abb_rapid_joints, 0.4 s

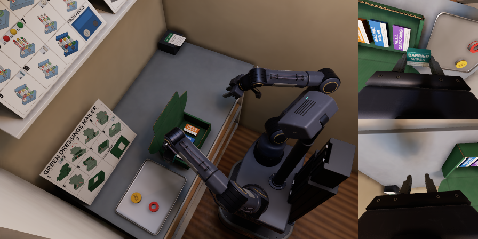R joints -27 -23 0 111 -33 68 26, 352 -235 153, 58 1 -81, 0 100 1, 34. L joints -14 16 10 79 -27 83 27, 483 167 118, 21 2 -98, -4 100 1, 58. Torso joints 254. Base. Camera 131 558 1364, 28 -40 -87, -91 -41 -9
T_ROB_R: MoveAbsJ [-27.0,-22.9,-0.4,110.9,-33.0,68.1,26.4], vmax, fine, tool0;
T_ROB_R: g_MoveTo 34.1;
T_ROB_L: MoveAbsJ [-13.7,16.3,10.4,78.8,-26.9,82.9,26.6], vmax, fine, tool0;
T_ROB_L: g_MoveTo 57.6;
Set_torso [254.5];
Set_base [0.0,0.0,0.0];

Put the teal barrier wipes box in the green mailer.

T_ROB_L: MoveAbsJ [-16.6,20.5,16.3,79.3,-28.6,81.7,29.1], vmax, fine, tool0;
T_ROB_L: g_MoveTo 47.8;
